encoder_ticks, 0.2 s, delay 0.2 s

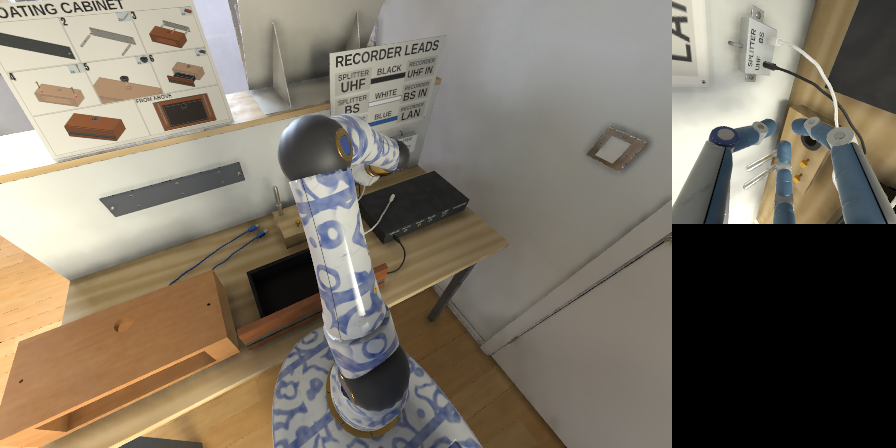R joints 1 34 -55 109 -90 -51 -85, 544 -314 987, 69 -6 -72, -65 37 -66, 22, tips 0 -19 147, 16 9 147, -17 10 147. Torso joints 501. Base. Camera 5 108 1523, 55 -37 -75, -55 -83 0
2060,2437,1417,3289,1027,1468,1080,22,0,-19,147,16,9,147,-17,10,147,501,0,0,2048

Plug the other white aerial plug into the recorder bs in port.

2058,2469,1365,3313,1067,1579,1135,22,0,-18,147,16,9,147,-17,9,147,501,0,0,2048
